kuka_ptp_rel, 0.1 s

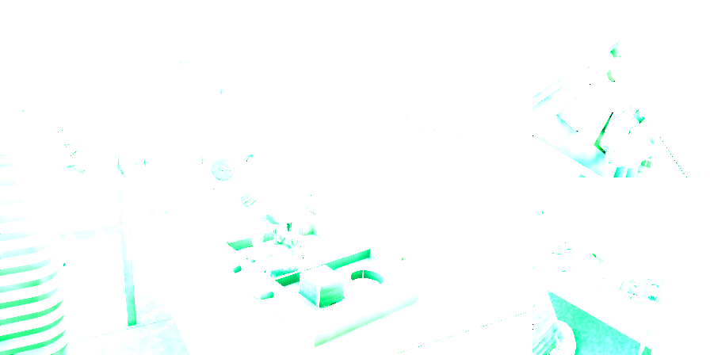R joints 41 40 49 32 -57 -44, 540 -642 45, -3 -41 -91, 98 17 -10, 44, tips 16 6 125, 15 86 126, 6 45 62, -10 42 56, -22 42 51. Torso joints 376. Base. Camera 153 -1405 495, 40 86 -31, 91 -42 2

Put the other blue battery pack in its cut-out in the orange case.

PTP_REL {A1 -4.09, A2 0.09, A3 4.09, A4 -1.98, A5 3.07, A6 3.04}
GRIP(29.2)
